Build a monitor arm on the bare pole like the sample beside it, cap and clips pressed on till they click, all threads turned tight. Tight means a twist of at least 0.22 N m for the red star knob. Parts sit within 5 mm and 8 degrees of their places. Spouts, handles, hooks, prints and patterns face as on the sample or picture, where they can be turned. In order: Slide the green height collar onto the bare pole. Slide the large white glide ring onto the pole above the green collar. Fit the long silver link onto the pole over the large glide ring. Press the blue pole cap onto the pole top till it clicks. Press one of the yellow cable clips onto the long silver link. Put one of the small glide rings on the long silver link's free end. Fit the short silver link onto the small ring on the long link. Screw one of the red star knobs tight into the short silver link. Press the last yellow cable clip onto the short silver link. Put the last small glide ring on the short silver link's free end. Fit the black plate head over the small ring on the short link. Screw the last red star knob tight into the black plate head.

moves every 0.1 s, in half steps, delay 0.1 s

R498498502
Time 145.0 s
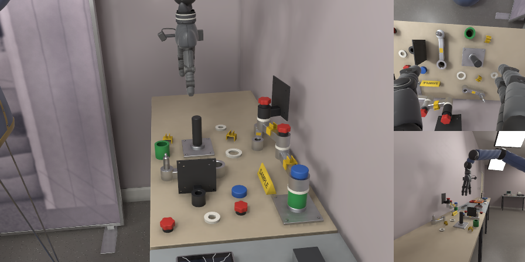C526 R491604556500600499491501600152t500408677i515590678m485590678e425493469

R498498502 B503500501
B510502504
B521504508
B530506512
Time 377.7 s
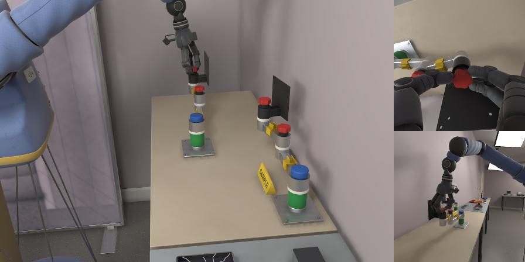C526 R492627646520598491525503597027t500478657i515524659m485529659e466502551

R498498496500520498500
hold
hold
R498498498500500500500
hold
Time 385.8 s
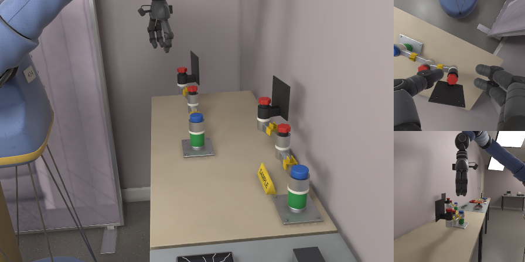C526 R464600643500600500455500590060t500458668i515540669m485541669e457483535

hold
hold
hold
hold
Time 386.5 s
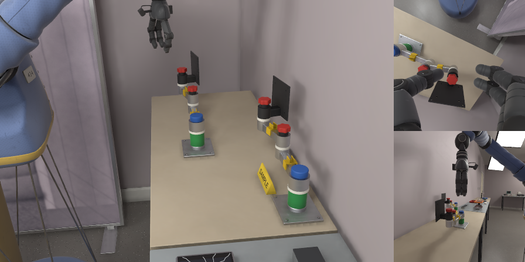C526 R464600643500600500455500590060t500458668i515540669m485541669e457483535

done
